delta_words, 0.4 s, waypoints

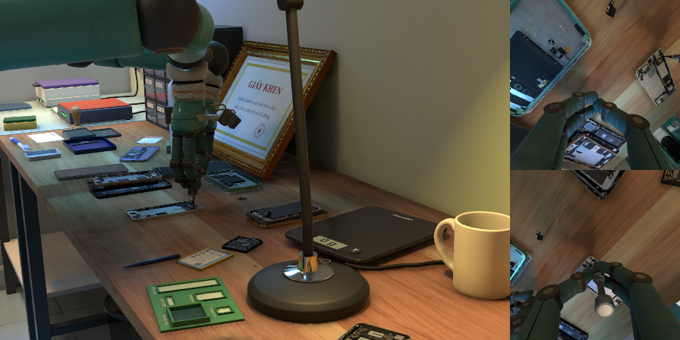R -119 327 1233, 1 100 0, -33 1 -94, 3, tips 0 -10 145, 12 9 146, -12 12 145. L -137 353 1381, -20 95 -23, -34 -29 -90, 0, tips 0 6 145, 12 -4 146, -12 -3 146. Base. Camera 391, -1 25 97, 100 2 0

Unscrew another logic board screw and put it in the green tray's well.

R down 4 tipaway 0 close 3t500516492i500493497m500484493 L right 0 tipaway 0t500498499i500502499m500502500 B499500500
